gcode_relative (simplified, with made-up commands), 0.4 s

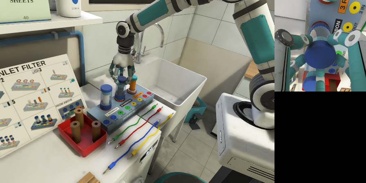R 632 -82 170, 0 0 -100, -48 88 0, 52, tips 0 -35 147, 33 -11 147, 20 28 147, -20 27 147, -32 -10 147. Base. Camera 350 576 599, 23 -79 -57, -92 -36 14

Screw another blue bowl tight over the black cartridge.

G91 G1 X0.3 Y0.0 Z-0.2 A-0.2 B0.1 C-45.4 S32.8
M100 (thumb) 0.0 26.7 -16.3
M100 (index) -34.2 11.5 -25.6
M100 (middle) -20.7 -28.4 -25.4
M100 (ring) 20.8 -28.3 -25.3
M100 (little) 33.0 10.7 -25.3
